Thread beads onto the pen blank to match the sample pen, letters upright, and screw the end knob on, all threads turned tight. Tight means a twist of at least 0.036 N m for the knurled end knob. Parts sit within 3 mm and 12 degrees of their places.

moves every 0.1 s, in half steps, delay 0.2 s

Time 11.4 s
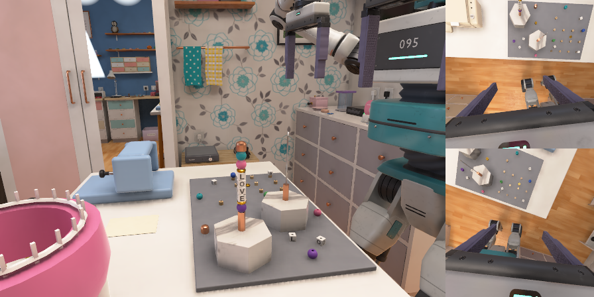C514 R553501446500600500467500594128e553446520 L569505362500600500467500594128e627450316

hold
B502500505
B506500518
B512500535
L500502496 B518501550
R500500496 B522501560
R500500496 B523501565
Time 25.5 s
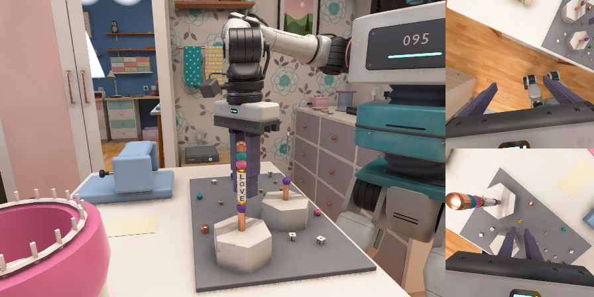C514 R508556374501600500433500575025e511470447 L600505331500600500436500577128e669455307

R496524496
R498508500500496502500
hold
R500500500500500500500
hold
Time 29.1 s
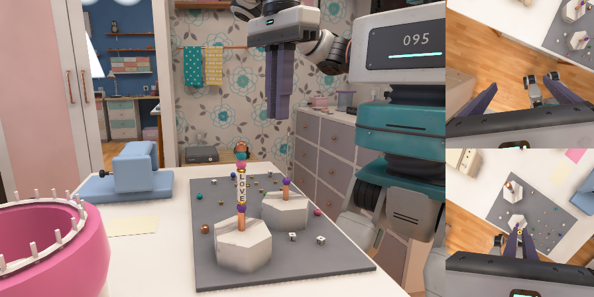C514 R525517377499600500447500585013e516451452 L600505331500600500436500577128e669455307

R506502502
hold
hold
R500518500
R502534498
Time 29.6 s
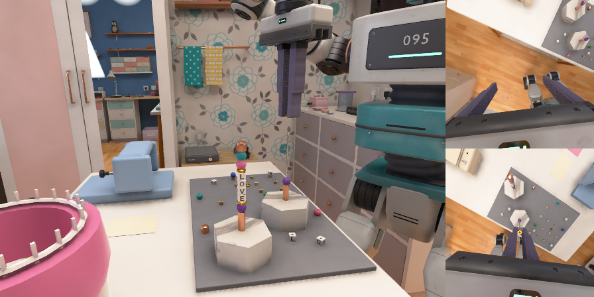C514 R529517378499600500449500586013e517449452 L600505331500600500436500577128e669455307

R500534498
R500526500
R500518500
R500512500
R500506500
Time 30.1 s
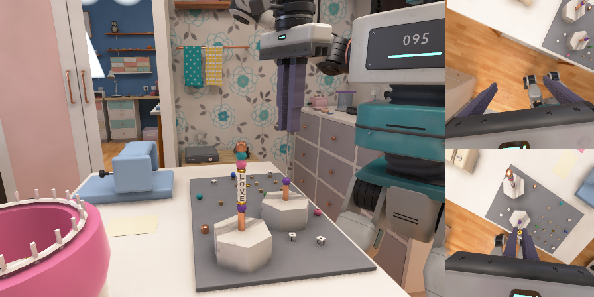C514 R529524378500600500448500586013e516452451 L600505331500600500436500577128e669455307

hold
hold
R500520500e498502500
R498542500e496510498
R498558500
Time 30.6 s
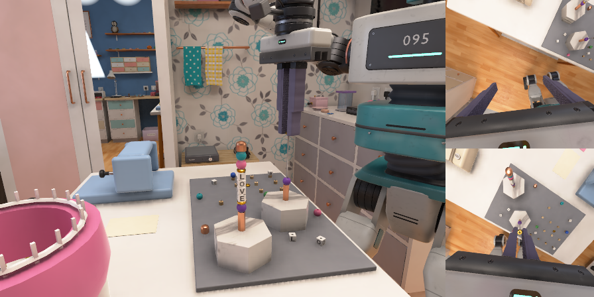C514 R529526378500600500449500586013e515453451 L600505331500600500436500577128e669455307

R500568500
R500564500
R500552502
R500538500
R500526500
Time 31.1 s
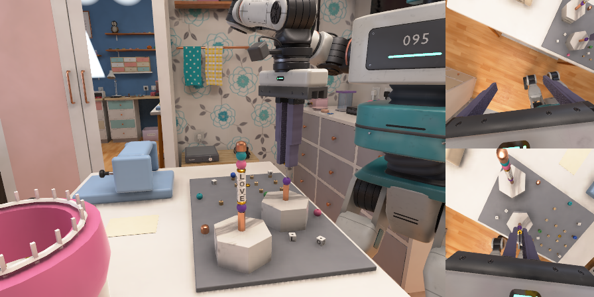C514 R529542378500600500449500586013e513458450 L600505331500600500436500577128e669455307

R500516500
R500508500500500500512
hold
hold
hold
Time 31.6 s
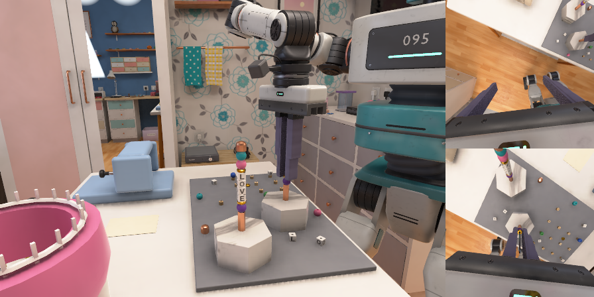C514 R529548378500600500449500586013e513462449 L600505331500600500436500577128e669455307

hold
hold
R479496489
R457494481
R443496494e496504506
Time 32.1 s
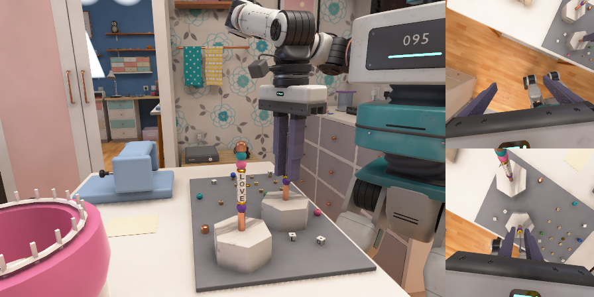C514 R529547378500600500448500586025e513462449 L600505331500600500436500577128e669455307

R437500516500498500500e492502525
R433502547500496500500e484506553
R433504571500494500500e481508573
R438506584500494500500e484506585
R444506590500494500500e488510589
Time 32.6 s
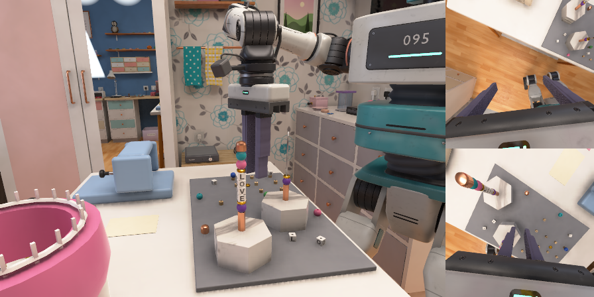C514 R514547380500600500447500585025e511463454 L600505331500600500436500577128e669455307

R450510592500494500500e494512589
R454516593500496500500e500512588
R456522593502496500500
R460528593502496500500
R464542591
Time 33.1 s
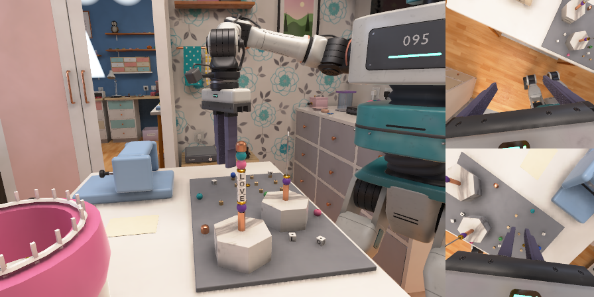C514 R499549405500600499443501582025e508466478 L600505331500600500436500577128e669455307

R469550580
R480548555
R492542531
R497524512
R498508504
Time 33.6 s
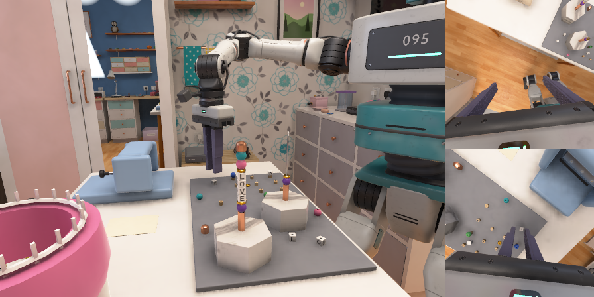C514 R491560427501600500441501581025e511474497 L600505331500600500436500577128e669455307

hold
hold
R500514500500498500500
R500528500500494500500
R500532500500494500500
R500526500
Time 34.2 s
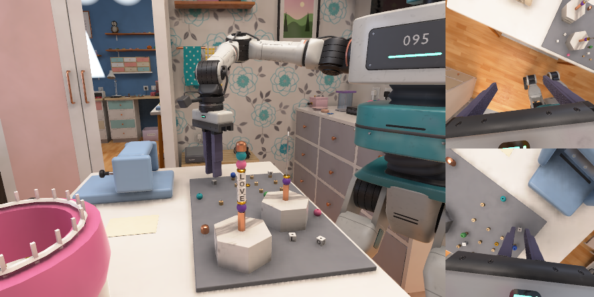C514 R490564428500600500441500581025e511476497 L600505331500600500436500577128e669455307

R500516500e497500492
R500510500e500494498
R500504498
hold
hold
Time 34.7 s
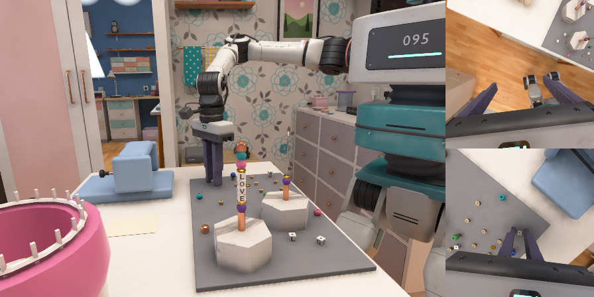C514 R490571428500600500439500579025e510476496 L600505331500600500436500577128e669455307

R500500500500500500485
hold
hold
hold
R500500500500500500497
hold
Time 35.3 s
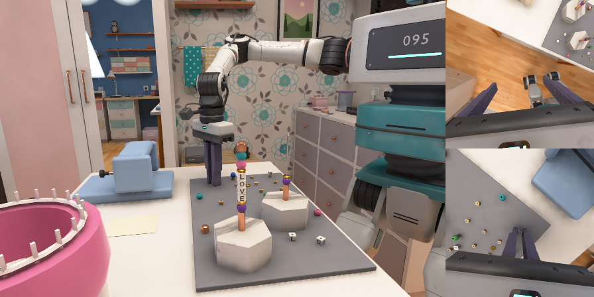C514 R490571428500600500439500579012e510476495 L600505331500600500436500577128e669455307

hold
R509478489500504502500
R522454474500508502500
R535436458500512500500
R545430447500516498500
R550426441500518500500
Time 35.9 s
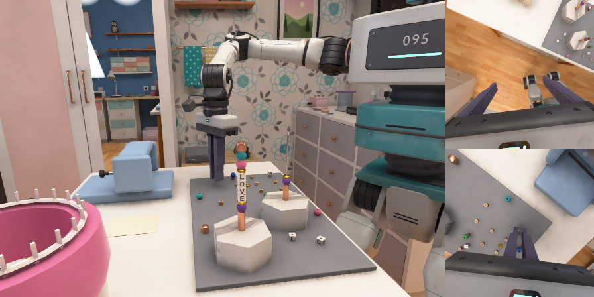C514 R492566426499600500441500581011e510475495 L600505331500600500436500577128e669455307

R550424441500520500500
R550426439500520498500e501456448
R550430435500518498500e504452442
R550432433500518500500
R551434430500516500500
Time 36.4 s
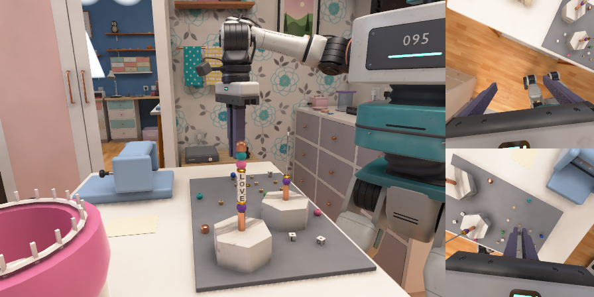C514 R506544408500600500457500590011e509465484 L600505331500600500436500577128e669455307

R551436430500516500500
R553438430500516498500
R553438430498516498500e526460432
R551442430498516500500
R542456443500514500500
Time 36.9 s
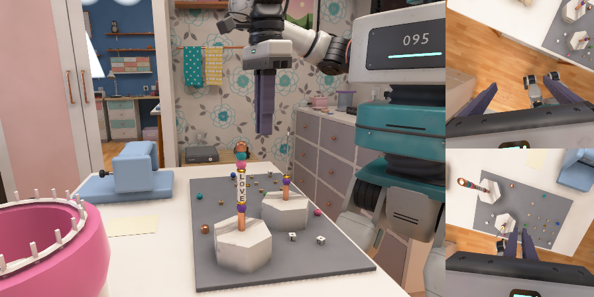C514 R519528391500600501471499596011e512454465 L600505331500600500436500577128e669455307

R529474460500508500500
R515488479
hold
R500500500498500498500
hold
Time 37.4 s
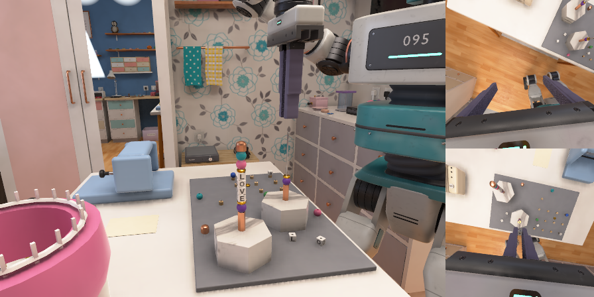C514 R529518378499600500480499598011e518448452 L600505331500600500436500577128e669455307

hold
R500518500
R500534500
R500534500
R498526500
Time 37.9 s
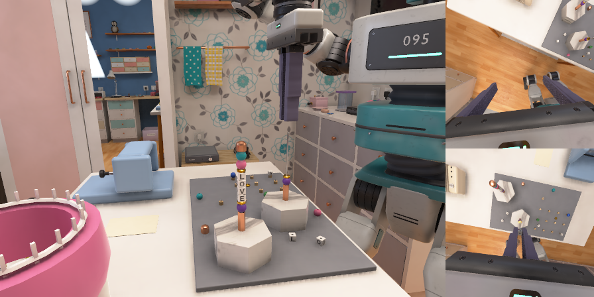C514 R529519378500600500480500598011e518449452 L600505331500600500436500577128e669455307

R500518500
R500512500
R500506500
hold
hold
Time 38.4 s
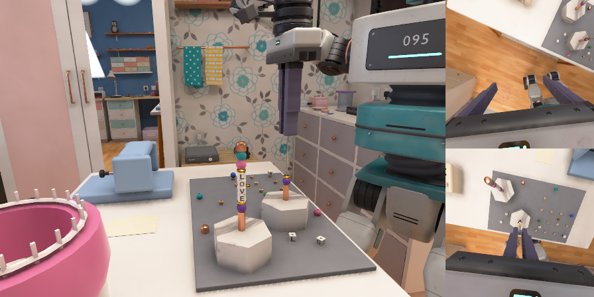C514 R529526378500600500480500598011e516451452 L600505331500600500436500577128e669455307

R500518500
R500538500e498508494
R500556500
R500562500
R500560500
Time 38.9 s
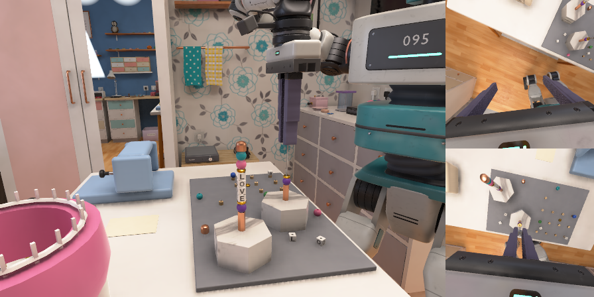C514 R529531378500600500481500598011e516452451 L600505331500600500436500577128e669455307

R500550500
R500536500
R500526500
R500516500
R500508500500500500513
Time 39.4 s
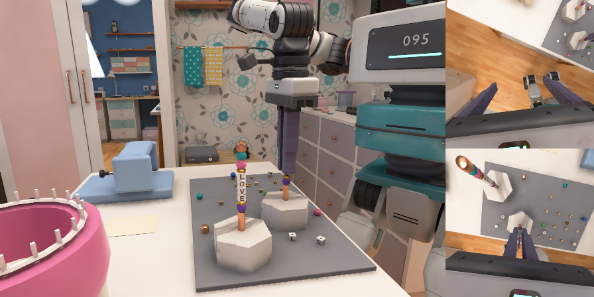C514 R529545378500600500480500598011e514458449 L600505331500600500436500577128e669455307

hold
hold
hold
hold
hold
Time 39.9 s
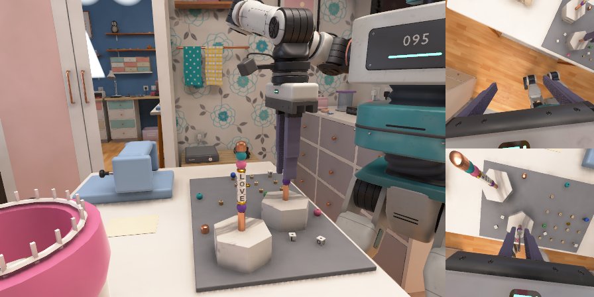C514 R529546378500600500480500598023e513460449 L600505331500600500436500577128e669455307

hold
hold
hold
R522500507500494500500
R543500515500486502500
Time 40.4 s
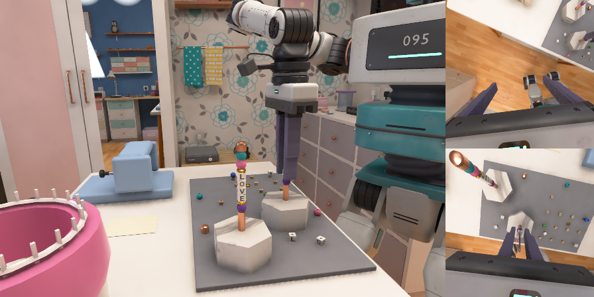C514 R529547378500600500480500598024e513460449 L600505331500600500436500577128e669455307

R542506531500478502500e501488512
R527514548500472500500
R503522570500470498500
R482532585502470498500
R468546584502472500500
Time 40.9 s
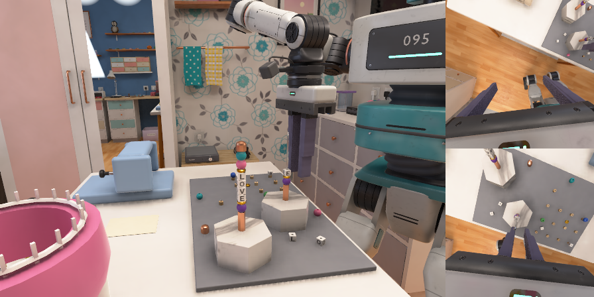C514 R537549386499600499463500593024e513458452 L600505331500600500436500577128e669455307

R465556571500478500500e484528567
R473556546502486500500
R484546525502492500500
R493526511
R498508502
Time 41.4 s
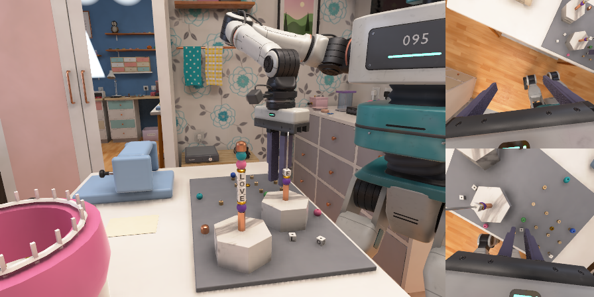C514 R529562404500600500445500583024e508465470 L600505331500600500436500577128e669455307

hold
hold
R500514500500502500500
R500528500
R500530500500502500500
